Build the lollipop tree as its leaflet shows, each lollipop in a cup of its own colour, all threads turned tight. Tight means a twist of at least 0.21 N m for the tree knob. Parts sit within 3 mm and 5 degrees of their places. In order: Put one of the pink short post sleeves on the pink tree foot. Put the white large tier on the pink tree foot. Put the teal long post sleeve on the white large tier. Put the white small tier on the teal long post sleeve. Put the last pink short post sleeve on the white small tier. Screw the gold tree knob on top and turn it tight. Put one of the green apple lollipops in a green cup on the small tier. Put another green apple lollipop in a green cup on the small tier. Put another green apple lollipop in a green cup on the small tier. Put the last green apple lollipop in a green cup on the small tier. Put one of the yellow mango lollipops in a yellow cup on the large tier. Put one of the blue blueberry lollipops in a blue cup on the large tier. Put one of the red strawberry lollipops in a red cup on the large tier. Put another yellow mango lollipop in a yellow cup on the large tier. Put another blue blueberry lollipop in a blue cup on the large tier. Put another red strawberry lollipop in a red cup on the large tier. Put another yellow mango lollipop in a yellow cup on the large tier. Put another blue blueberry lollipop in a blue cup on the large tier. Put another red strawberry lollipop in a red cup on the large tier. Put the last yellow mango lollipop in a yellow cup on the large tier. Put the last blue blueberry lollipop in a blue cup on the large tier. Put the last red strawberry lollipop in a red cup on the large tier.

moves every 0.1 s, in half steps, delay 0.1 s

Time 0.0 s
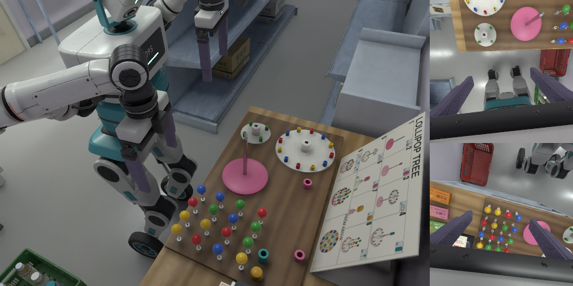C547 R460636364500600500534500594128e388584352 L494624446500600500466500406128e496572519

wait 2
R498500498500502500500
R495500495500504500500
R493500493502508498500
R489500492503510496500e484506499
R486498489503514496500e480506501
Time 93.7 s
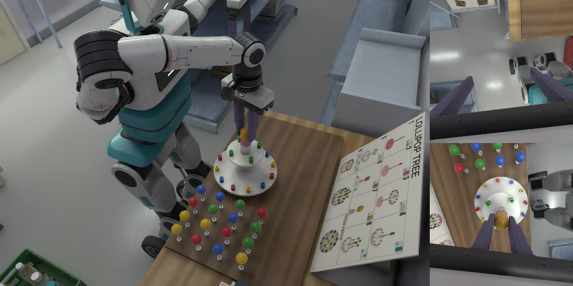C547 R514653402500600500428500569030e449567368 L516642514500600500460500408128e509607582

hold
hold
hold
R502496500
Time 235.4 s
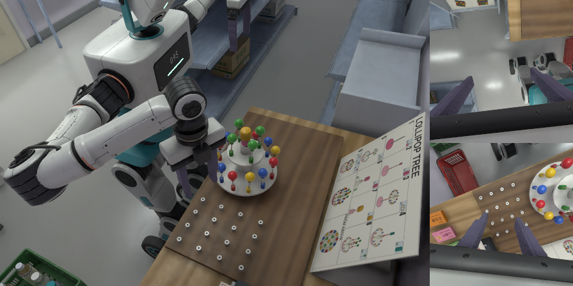C547 R484650358500600500583499556061e415605335 L516642514500600500460500408128e509607582

hold
hold
hold
hold
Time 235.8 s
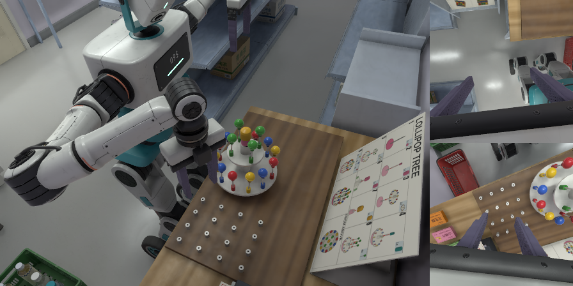C547 R483650358500600500583500556061e415605335 L516642514500600500460500408128e509607582

hold
hold
hold
hold
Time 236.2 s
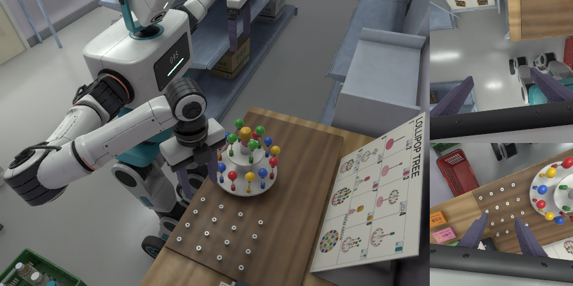C547 R484650358500600500583500556061e415605335 L516642514500600500460500408128e509607582

done
